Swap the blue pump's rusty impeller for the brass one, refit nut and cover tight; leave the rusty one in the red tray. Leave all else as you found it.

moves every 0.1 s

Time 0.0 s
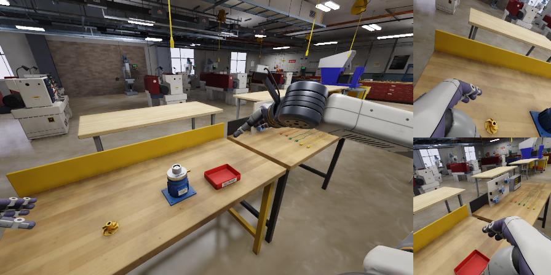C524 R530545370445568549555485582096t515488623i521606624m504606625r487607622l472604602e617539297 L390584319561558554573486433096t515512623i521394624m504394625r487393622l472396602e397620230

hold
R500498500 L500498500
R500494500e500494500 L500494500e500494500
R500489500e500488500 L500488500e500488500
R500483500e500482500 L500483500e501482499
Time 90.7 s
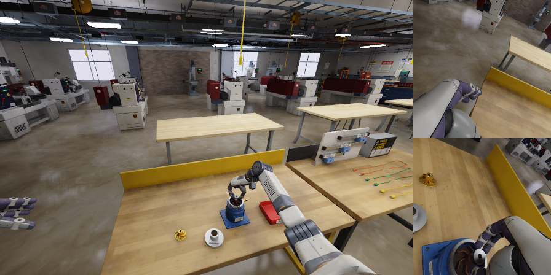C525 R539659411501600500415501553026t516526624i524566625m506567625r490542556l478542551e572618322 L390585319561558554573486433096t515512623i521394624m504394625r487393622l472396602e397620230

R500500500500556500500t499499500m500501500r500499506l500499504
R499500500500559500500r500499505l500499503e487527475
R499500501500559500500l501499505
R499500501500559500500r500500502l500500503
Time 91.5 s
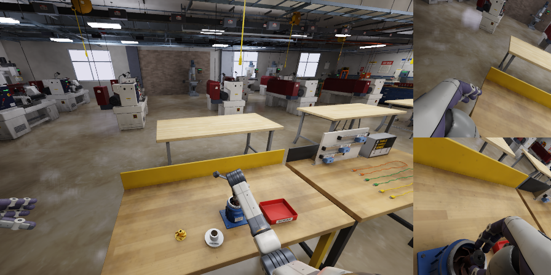C524 R539659412499600500555500584028t516525624i524568625m506568625r490541564l478540558e550632314 L390585319560559554573486433096t515512623i521394624m504394625r487393622l472396602e397620230

R499500500499560499500r500500502l500499501
R499500501499560499500
R498499500499558499500l501499501
R498499500499544499500
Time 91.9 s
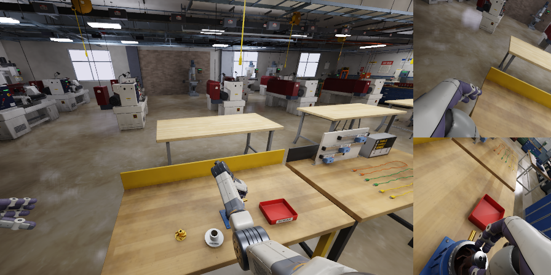C524 R539659412499600501599501517029t515525624i524568625m506568625r490541565l478539559e531620326 L390585319560559554573486433096t515512623i521394624m504394625r487393622l472396602e398620230

R499499499499529499500
R500499499499515500500
hold
hold
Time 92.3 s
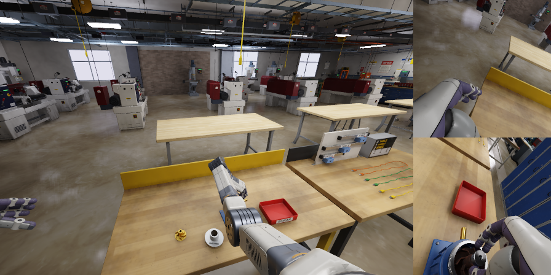C524 R539659412500600500599500490029t515525624i524568625m506568625r490541566l479539560e527611332 L390585319560558554573486433096t515512623i521394624m504394625r487393622l472396602e397620230

hold
hold
R500501500500499500500t500505500i500496500m500496500
hold
R500500500500499500500i500496500m500496500
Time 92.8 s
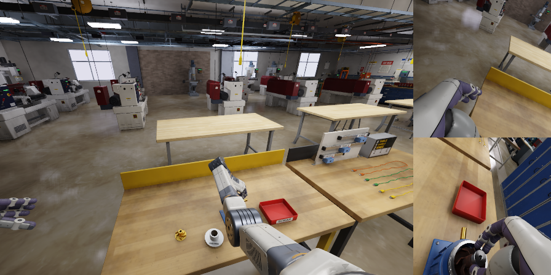C524 R539659412500600500600500491023t515527624i524566625m506565625r490541566l479539560e528611332 L390585319561558554573486433096t515512623i521394624m504394625r487393622l472396602e398620230

R500500500500498500500t500499500i500496500m500496500
R500500500500496500500i500496500m500496500
R500500500500494500500i500496500m500496500
R500500500500487500500i500495500m500501500
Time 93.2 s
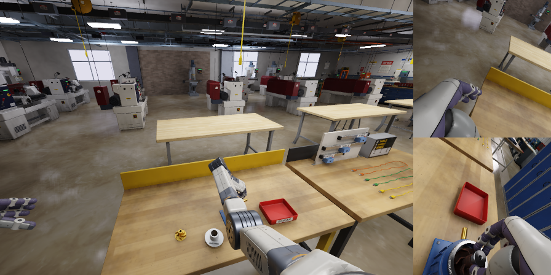C524 R539659412500600500600500496020t515526624i524562625m506562625r490541566l479539560e528613330 L390585319561558554573486433096t515512623i521394624m504394625r487393622l472396602e397620230

R500500500500479500500t500505499i499499499m500499499
R500500500500468500500t500511497i499496498m500496498r500500498l500501498
R499500500500458500500t501513497i498495498m500494498r500500497l500500497e528535473
R500500500500449500500t500511497l501500497
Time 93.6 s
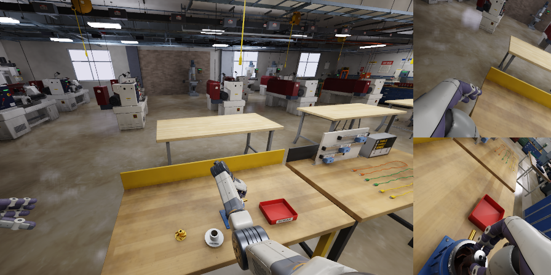C524 R539659412500600499594500535018t516529624i524561625m506562625r490541564l479539558e535624322 L390585319561558554573486433096t515512623i521394624m504394625r487393622l472396602e398620230

R500500500500444500500r500500497l501500497
R501500500500443500500t500511497i499493498m500494498r500500497
R501500500500443501500t500513497l500500498
R501500500500441501500t500514496i499492497m500493497r500500497l500500498e553501486
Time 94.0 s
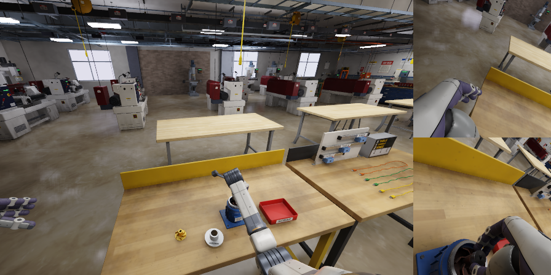C524 R538659412501600499542500591017t516529624i523561625m506561625r491540561l479539555e552632313 L390584319561558554573486433096t515512623i521394624m504394625r487393622l472396602e397620230

R501500500500442501500t500515496m500492497l500500498
R501500500500442501500r500501497l500501498
R501500500500442501500l500501498
R501500500500443501500
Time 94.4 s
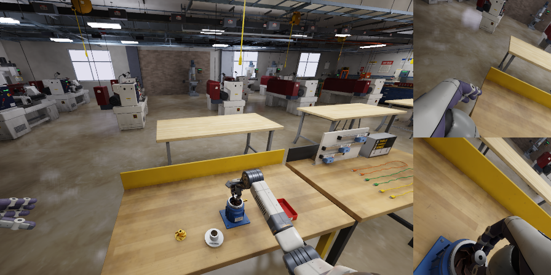C524 R538659411501600500463501593017t516529624i524561625m506561625r491541557l479540552e570627313 L390585319561558554573486433096t515512623i521394624m504394625r487393622l472396602e397620230

R502500500500443501500r499501499l500501499e512472525
R502500500499442501500
R501500501499444501500
R501499501499456501500t499515496r500501499l500501499
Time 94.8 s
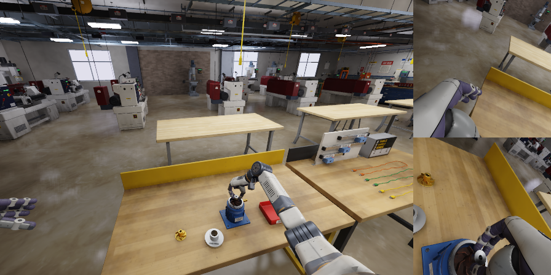C524 R538659412501600500412501548017t516529624i524561625m506561625r490542557l478541551e571615325 L390585319560558554573486433096t515512623i521394624m504394625r487393622l472396602e398620230

R502499501499471501500
R502500500499486501500
hold
R501500500500499500500
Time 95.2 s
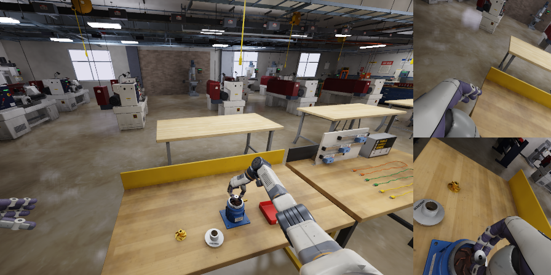C524 R539659411500600500401500514017t516529624i524561625m506561625r490543556l478542551e567609331 L390585319561558554573486433096t515512623i521394624m504394625r487393622l472396602e398620230

R501500501t498512496i499493498m500493497
Rt499514496
Rt499515495m500492496
R501500501499502500500t499508498i499496499m500496498
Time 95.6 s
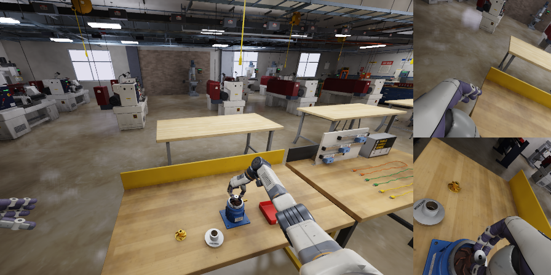C524 R538659412500600501401500513017t516530624i524561625m506562625r490543556l478542551e567609331 L390585319561558554573486433096t515512623i521394624m504394625r487393622l472396602e398620230

R501500501499504500500t500499500i499500500m500499500
R501500500500508500500t500497500i500502500m500502500
R501500500500515500500t500496500i500504500m500504500
R501500500500525500500t500496500i500504500m500504500
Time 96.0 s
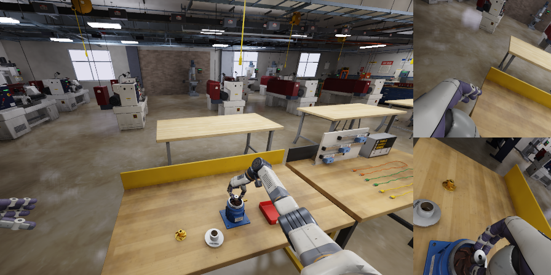C524 R539659412500600500402500521021t516527624i524563625m507563625r490543556l478542551e569611329 L390585319561558554573486433096t515512623i521394624m504394625r487393622l472396602e398620230

R500500500500536500500t500498500
R500500499500546500500e513530468
R499500499500553500500i500502500m500502500r500500503l500499503
R499500500500557500500t499500500r500499504
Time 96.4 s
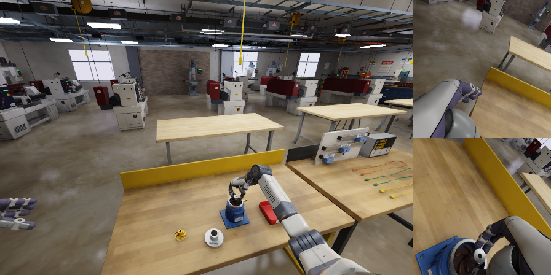C524 R539659412501600500433501574027t516525624i524567625m507567625r490543556l478542551e574622317 L390585319561558554573486433096t515512623i521394624m504394625r487393622l472396602e397620230

R499500501501559500500m500502500r500498507l501498506e482526480
R499500501501559500500l500499503
R499501500500560500500r500500504l501498503
R499500501500560500500r500500502l501499503
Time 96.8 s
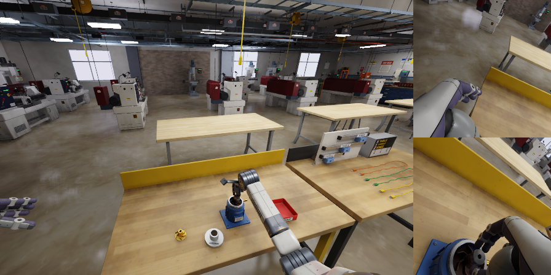C524 R539659412500600500507500600029t515525624i524568625m507569625r490541563l478540556e564631311 L390585319560558554573486433096t515512623i521394624m504394625r487393622l472396602e397620230

R499500500500560500500r500500502
R499500500499560499500l500500502
R499500500499559499500r500500502
R498500501499560499500l500500501
